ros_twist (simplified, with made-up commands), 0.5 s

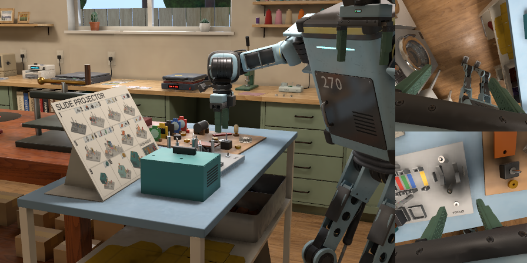R 377 -292 921, 0 0 -100, -75 -66 0, 58. L 333 313 1198, 0 0 -100, 15 -99 0, 110. Base. Camera 1175 1206 1282, -42 -88 -22, -90 43 0

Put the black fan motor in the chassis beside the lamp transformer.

right_twist: {linear: {x: -0.145, y: -0.167, z: -0.011}, angular: {x: 0.01, y: -0.01, z: 0.03}}
right_gripper: {position: 0.058}
left_twist: {linear: {x: 0.000, y: 0.000, z: 0.000}, angular: {x: 0.00, y: 0.00, z: 0.00}}
left_gripper: {position: 0.110}
cmd_vel: {linear: {x: 0.000, y: 0.000}, angular: {z: 0.000}}
